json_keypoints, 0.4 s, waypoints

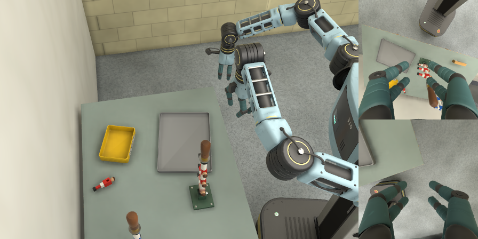R 441 -504 123, 0 0 -100, -11 -99 0, 42, tips 19 -29 131, 19 29 131, -19 29 131, -19 -29 131. L 425 -76 413, 0 0 -100, -47 88 0, 36, tips 19 26 131, 19 -26 131, -19 -26 131, -19 26 131. Base. Camera 569 733 1403, 4 -60 -80, -100 -5 -1
{"right": {"points": [441.1, -504.9, 242.7, 444.7, -473.7, 122.8, 438.0, -535.1, 122.6], "thumb": [18.6, -29.3, 131.1], "index": [18.6, 28.7, 131.3], "middle": [-18.6, 28.7, 131.1], "ring": [-18.6, -29.0, 131.3]}, "left": {"points": [424.7, -76.6, 533.4, 412.0, -51.7, 413.4, 438.1, -101.1, 413.5], "thumb": [18.6, 26.1, 131.3], "index": [18.6, -25.9, 130.6], "middle": [-18.6, -25.9, 130.6], "ring": [-18.6, 25.7, 131.3]}, "base": [0.0, 0.0, 0.000]}

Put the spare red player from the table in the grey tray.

{"right": {"points": [442.5, -504.8, 242.0, 445.8, -473.6, 122.1, 439.1, -535.1, 121.9], "thumb": [18.6, -30.0, 131.1], "index": [18.6, 29.1, 131.3], "middle": [-18.6, 29.4, 131.3], "ring": [-18.6, -29.3, 131.3]}, "left": {"points": [426.4, -76.6, 532.9, 413.5, -51.6, 412.9, 439.7, -101.3, 412.9], "thumb": [18.6, 26.4, 131.3], "index": [18.6, -26.7, 130.6], "middle": [-18.6, -26.7, 130.6], "ring": [-18.6, 25.6, 131.3]}, "base": [57.3, -19.5, 0.187]}
